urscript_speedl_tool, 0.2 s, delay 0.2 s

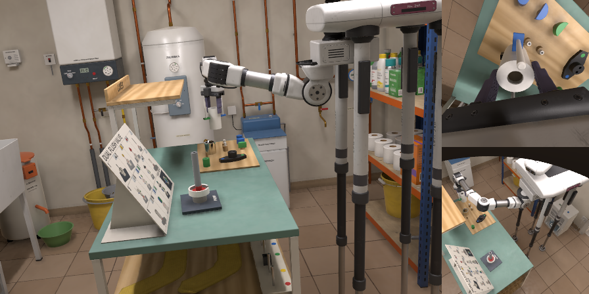R -70 379 1959, -1 100 0, 75 1 -66, 57. Base. Camera 572, -3 28 96, 100 10 0

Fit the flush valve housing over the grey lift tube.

speedl(in_tool([-0.077, 0.084, -0.066, -0.04, 0.00, -0.72]), a=5)
rq_move(148)
set_base([0.000, 0.000, 0.00])
